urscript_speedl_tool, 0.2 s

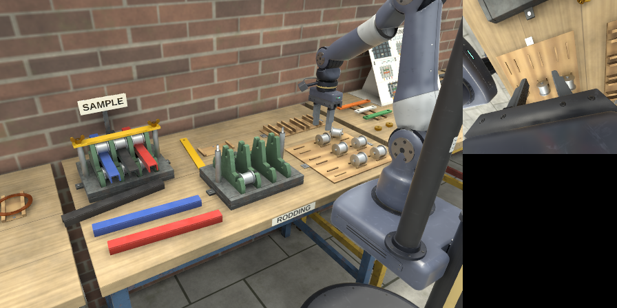R 310 503 1088, 0 100 -8, -49 7 87, 50. Base. Camera 633, 0 50 87, 100 0 0

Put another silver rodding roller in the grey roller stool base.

speedl(in_tool([-0.198, -0.046, 0.084, -0.18, -0.08, -0.04]), a=5)
rq_move(139)
set_base([0.000, 0.000, 0.00])
